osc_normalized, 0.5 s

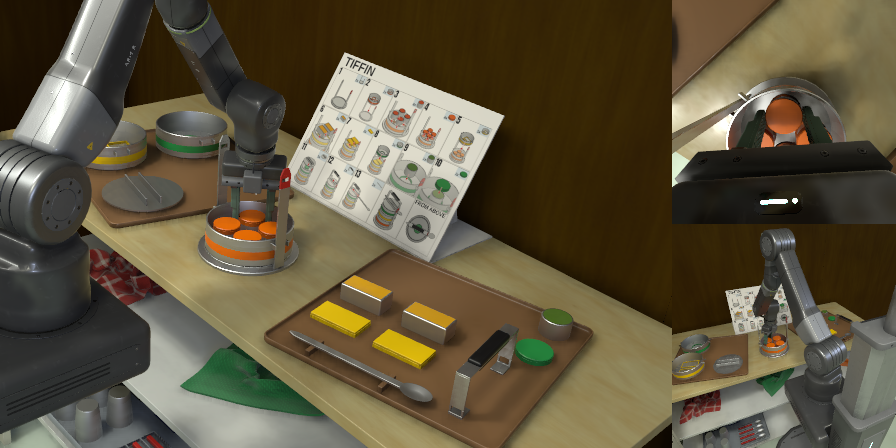R 526 86 815, 13 13 -98, 72 -70 0, 49. Base. Camera -431 -1011 1552, 65 60 -46, 71 -69 10

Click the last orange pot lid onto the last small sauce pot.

[0.007, 0.000, 0.033, 0.006, -0.007, 0.001, -0.07, 0.000, 0.000, 0.000]
